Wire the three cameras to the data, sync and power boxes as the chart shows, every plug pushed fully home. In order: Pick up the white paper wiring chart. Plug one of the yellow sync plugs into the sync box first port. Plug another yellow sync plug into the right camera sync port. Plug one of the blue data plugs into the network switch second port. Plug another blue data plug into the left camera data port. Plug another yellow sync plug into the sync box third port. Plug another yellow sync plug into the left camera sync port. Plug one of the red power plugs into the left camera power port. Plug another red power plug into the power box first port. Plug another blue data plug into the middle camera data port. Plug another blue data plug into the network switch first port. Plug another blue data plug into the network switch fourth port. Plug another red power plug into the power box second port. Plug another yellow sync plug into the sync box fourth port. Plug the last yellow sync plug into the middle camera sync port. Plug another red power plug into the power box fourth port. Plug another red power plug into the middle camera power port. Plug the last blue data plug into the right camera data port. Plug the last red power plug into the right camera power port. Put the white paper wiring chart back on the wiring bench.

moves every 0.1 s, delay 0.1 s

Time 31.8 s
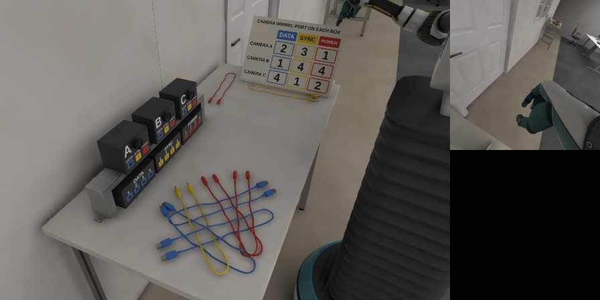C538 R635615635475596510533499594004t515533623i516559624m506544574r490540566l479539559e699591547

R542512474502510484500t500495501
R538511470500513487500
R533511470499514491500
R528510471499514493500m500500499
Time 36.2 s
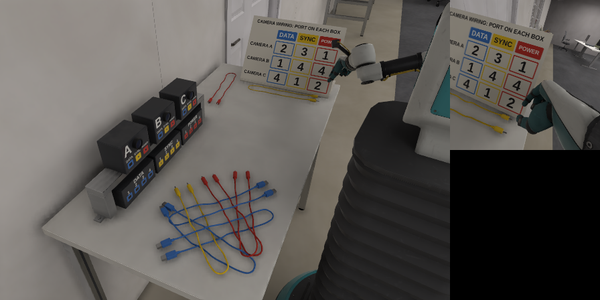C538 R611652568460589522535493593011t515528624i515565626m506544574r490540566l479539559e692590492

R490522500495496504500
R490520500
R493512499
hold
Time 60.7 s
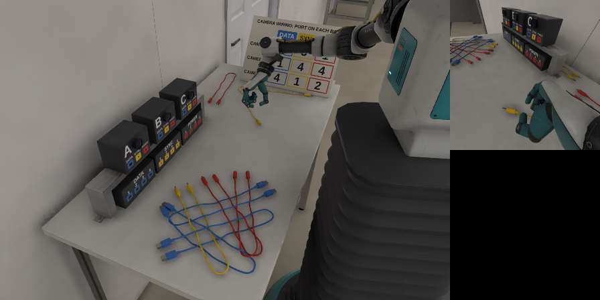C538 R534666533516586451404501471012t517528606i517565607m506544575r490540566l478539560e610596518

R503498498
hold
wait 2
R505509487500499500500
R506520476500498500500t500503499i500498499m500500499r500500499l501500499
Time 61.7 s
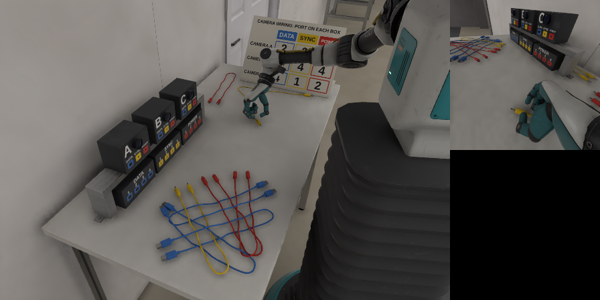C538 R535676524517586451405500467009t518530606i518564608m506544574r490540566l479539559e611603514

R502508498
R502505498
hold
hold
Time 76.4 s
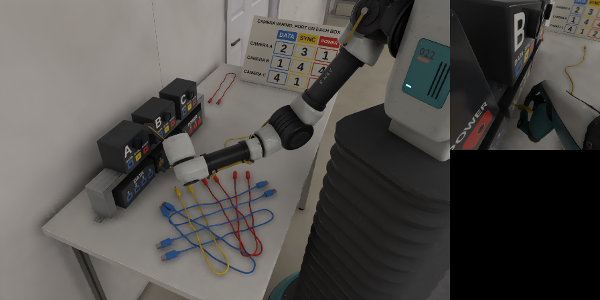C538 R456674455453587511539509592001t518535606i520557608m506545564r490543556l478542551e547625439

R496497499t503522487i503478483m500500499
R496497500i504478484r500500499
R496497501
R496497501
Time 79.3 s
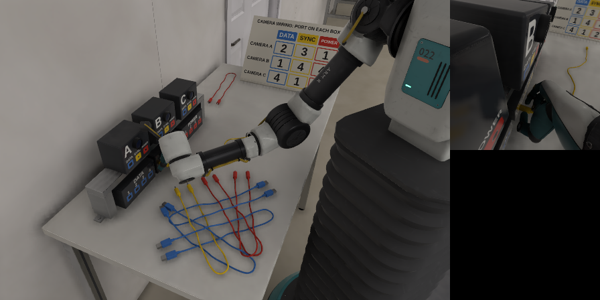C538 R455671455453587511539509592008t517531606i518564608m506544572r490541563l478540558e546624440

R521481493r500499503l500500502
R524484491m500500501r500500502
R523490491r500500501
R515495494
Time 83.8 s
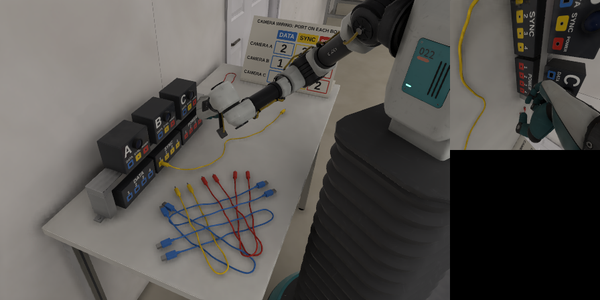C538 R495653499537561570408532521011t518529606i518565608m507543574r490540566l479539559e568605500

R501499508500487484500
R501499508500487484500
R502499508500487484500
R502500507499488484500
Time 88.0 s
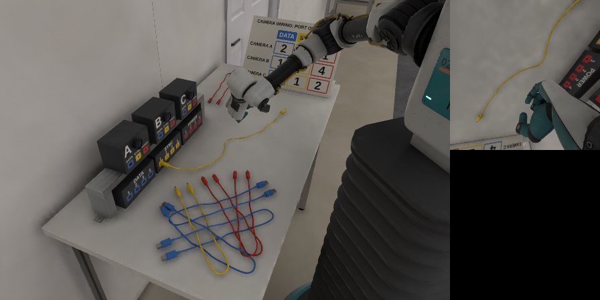C538 R525654514546540580449585487011t518529606i518565608m507543574r490540566l479539559e588585503

R508498511494490486500
R509498511493490486500
R509498511492490486500
R510498511491490486500
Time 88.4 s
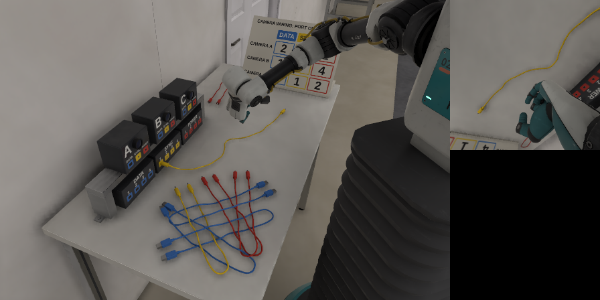C538 R526655517543538582470591473011t518529606i518565608m507543574r490540566l479539559e586585503

R511498510490489486500
R512498510490489487500
R512498510489490487500
R513498510489490487500
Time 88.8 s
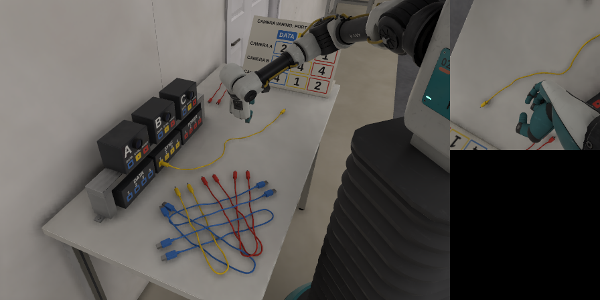C538 R529657521538543582496589455011t518529606i518565608m507543574r490540566l479539559e584583503

R513498508488490488500
R514498508488490488500
R515497508487491488500
R516497508487491488500
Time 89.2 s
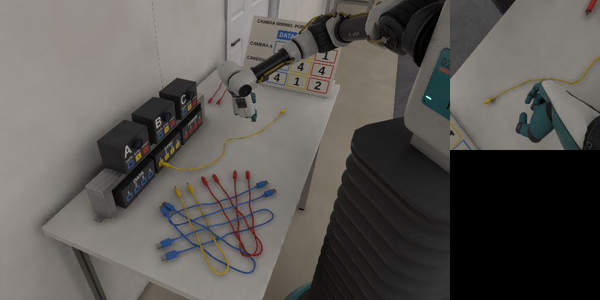C538 R532658523536549579515581443011t518529606i518565608m507543574r490540566l479539559e583581503

R516496508487490489500
R517497507486490489500
R517496506486490489500
R517496506486491490500
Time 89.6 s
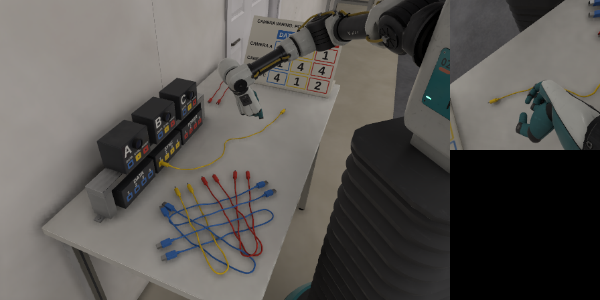C538 R536658525534559574535564432011t518529606i518565608m507543574r490540566l479539559e582580503

R518495506486491490500
R519495506486491490500
R519494505486490490500
R519494505486490491500
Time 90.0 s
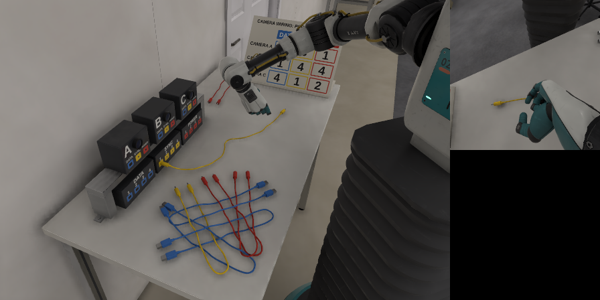C538 R540658527534568565552544427011t518529606i518565608m507543574r490540566l479539559e582580503

R520493506486490491500
R521494506486490491500
R521494506485490491500
R522494506485489491500
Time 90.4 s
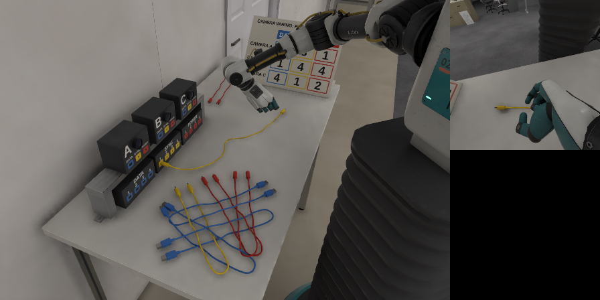C538 R547657529535577554568519429011t518529606i518565608m507543574r490540566l479539559e582580504

R522495507486489492500
R523496508486488493500
R523500510487489496500
R522507514489490500500
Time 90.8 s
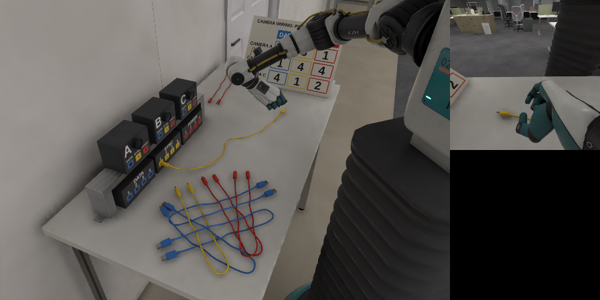C538 R553658533534583544579500439011t518529606i518565608m507543574r490540566l479539559e583579504

R520513514494493503500
R517517512
R512514506
hold
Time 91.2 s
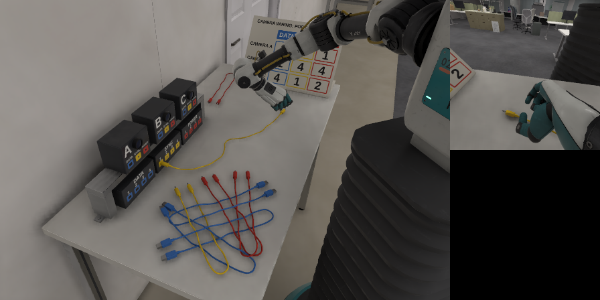C538 R557665538530586542582499443011t518529606i518565608m507543574r490540566l479539559e585583503

R505499498500500500500
hold
hold
R505496499
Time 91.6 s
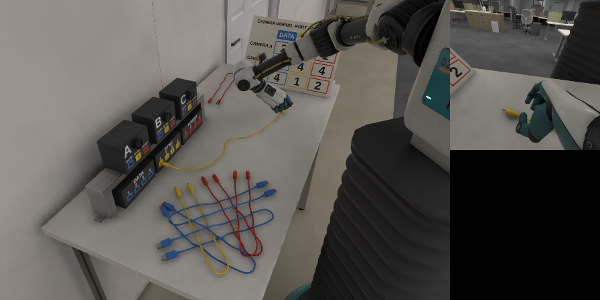C538 R557666538531586542582499442011t518529606i518565608m507543574r490540566l479539559e585585503

hold
hold
hold
R506497499
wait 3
R511508506500499501500
R516519514i500499500
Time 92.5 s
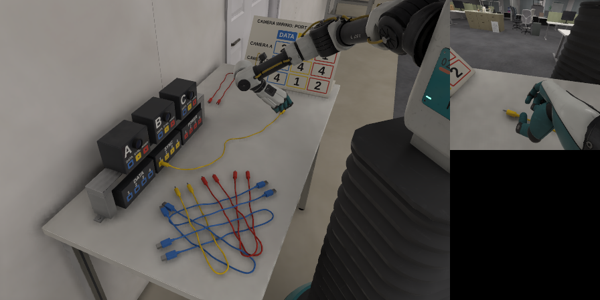C538 R558666538530586542582499443011t518529606i518565608m507543574r490540566l479539559e586586502

R518524514500499501500
R515520510
R510515504501499500500
R506510499
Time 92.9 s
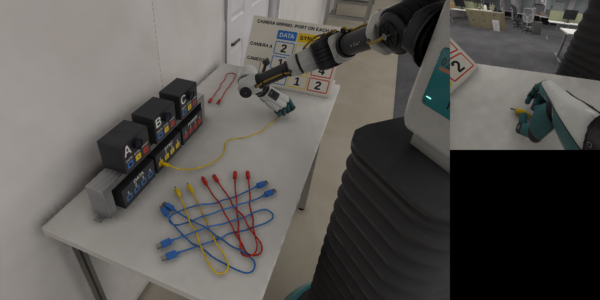C538 R563675544529586542582499443010t518529606i518565608m507543574r490540566l479539559e585597496

R504506496
R504503497
R505501497
hold
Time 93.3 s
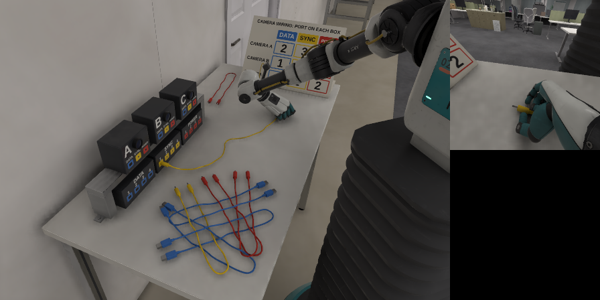C538 R563679544530586542582499443010t518529606i518565608m507543574r490540566l479539559e583601493

hold
R504497497t500501500
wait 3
R504498498t500505500i501495500
hold
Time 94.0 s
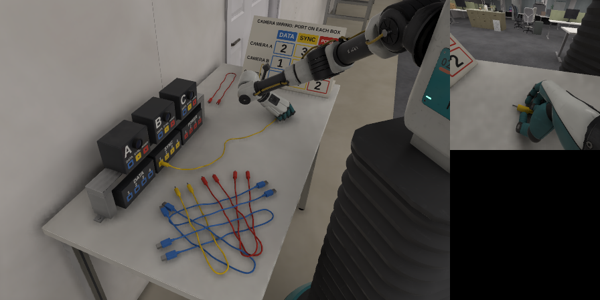C538 R563679544530586542583499444010t518530606i518565608m507543574r490540566l479539559e583601492

R504498497i500495500
Ri500495500
Rt499497500i500495500
Rt499498499i500499499m500500499
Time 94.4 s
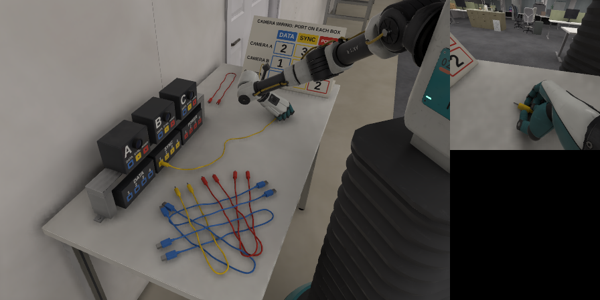C538 R563679544530586542583499444003t518534606i518559608m507543574r490540566l479539559e582601492

Rt500502498i501498498m500500498r500500498l500501499
Rt501506498i501497498m500500497r500500497l501500497
Rm500500497l501500497
Rt500503499m500500497r500500497l501500497
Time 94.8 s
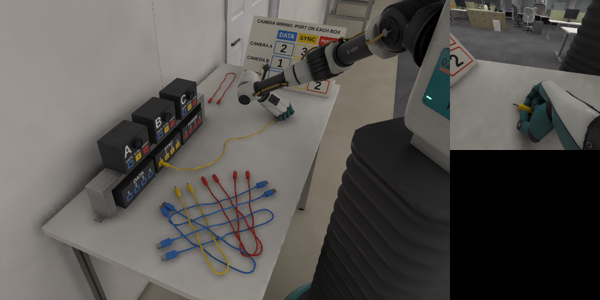C538 R563679544530586542583499444002t518534605i519558607m507543572r490540564l479539557e582601492

Rt500502500m500500497r500500497
Rt500501500i500498500m500500497l500500498
Rm500500497r500501498l500501498
Rt500502499i500497499m500500497r500501498
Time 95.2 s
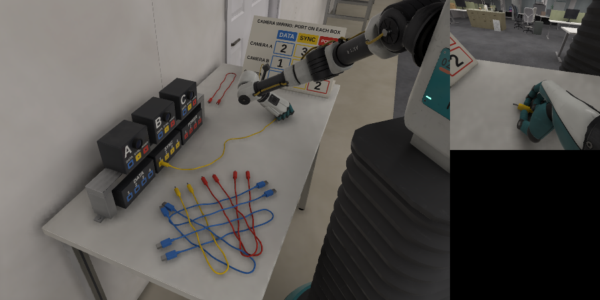C538 R563679544530586542583499444002t518534606i519558608m507544568r490540561l479540554e582601492

Rt499503499r500501498
Rt500504498i501496498m500501498r500501498l500501498
R505496497t500507497i501493496m500501498
R505493497t501509496i502490495r499501498
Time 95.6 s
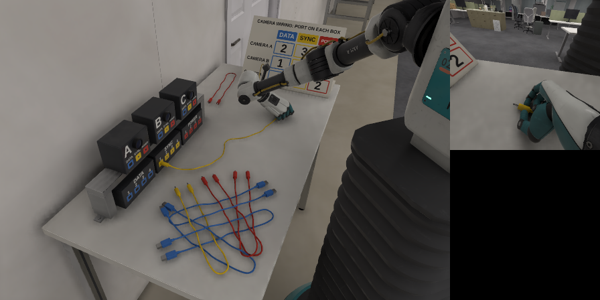C538 R563679544530586542583499444002t518534605i519558607m507544565r490541558l479541552e582601492

R504487498t501506498i501494497m500501498l500501499
R504482499t501503499i501497499r500501498
R502476498500501502500
R497470496501504503500i500496498r500501499
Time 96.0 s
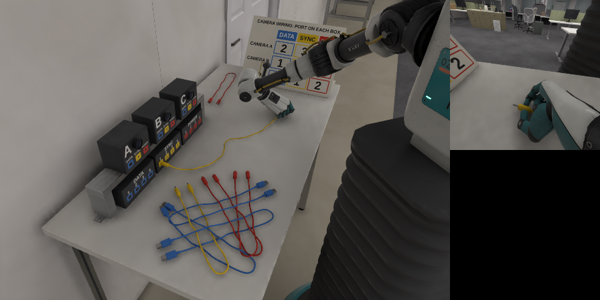C538 R562674544529586542582500443002t518534606i519557608m507545563r490542556l478542551e586594498

R490470492502509506500
R483477489504514508500t501505498i501494497
R481484489506516509500t501506497
R481488489507518509500t500505498
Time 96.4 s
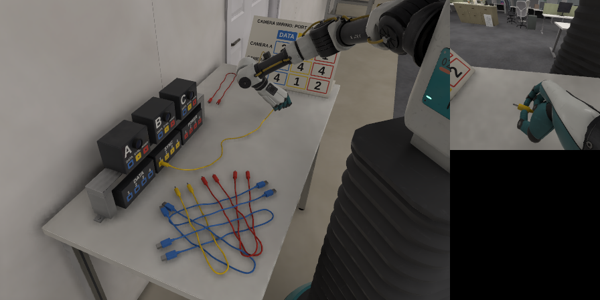C538 R555666541529586542572510431002t518534606i519557608m507545563r490543556l478542551e584583503

R483490490508518508500t500503499i500496498
R484491490510518508500
R487492490510517507500
R488492491511517506500
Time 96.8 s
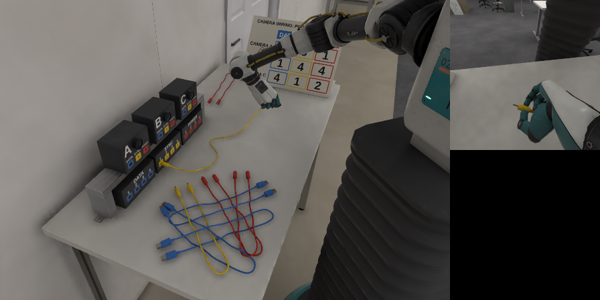C538 R547664538530584545554524420002t518534606i518557608m507545563r490543556l478542551e581580503

R488493491511517505500
R489494492511517505500
R490494493512517505500
R491493496513516505500
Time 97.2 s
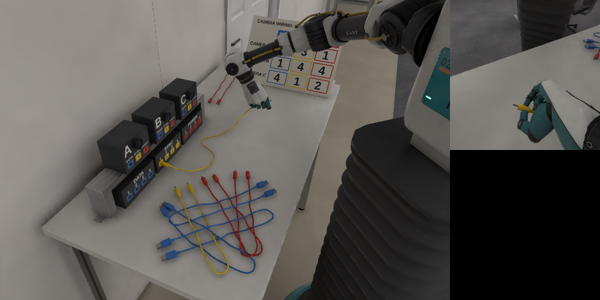C538 R540662536538578550530541414002t518534606i518557608m507545563r490543556l478542551e579581503

R492492498513515505500
R492492500514515506500
R493491501514515506500
R494491501515515505500
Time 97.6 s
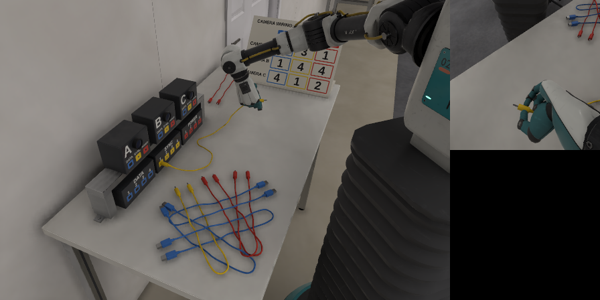C538 R535660537544571555509558419002t518534606i518557608m507545563r490543556l478542551e578580503

R494490501515515505500
R495490501515514505500
R496490501515514506500
R497490500515514506500
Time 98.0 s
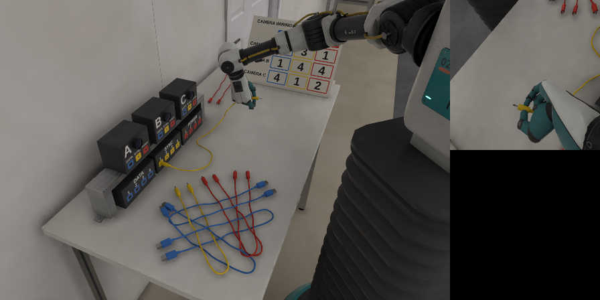C538 R530657538552562559489573433002t518534606i518557608m507545563r490543556l478542551e578580502

R497489500515514506500
R498489499514514506500t500505498i501494498
R498489498514515506500
R499488498515515506500
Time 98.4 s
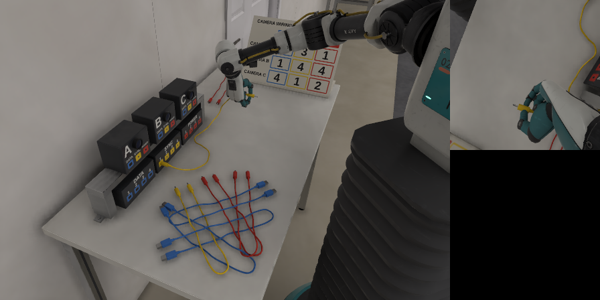C538 R527654538558555560474582449002t517534606i518557608m507545563r490543556l478542551e578580502

R500488496515514506500
R500489496515514507500
R501489495514514507500
R501489494514515507500
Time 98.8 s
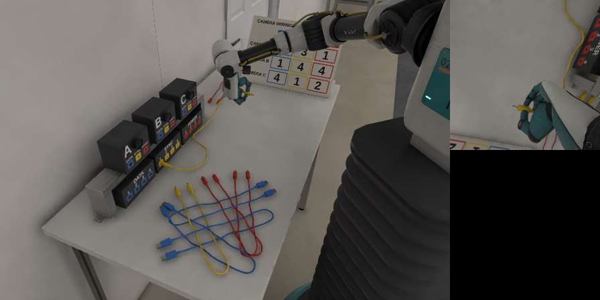C538 R524651537566548557459587473002t517534606i518557609m507545563r490543556l478542551e578581502

R502488494514515508500
R502489493514515509500
R503488494513514509500
R503489493513515509500
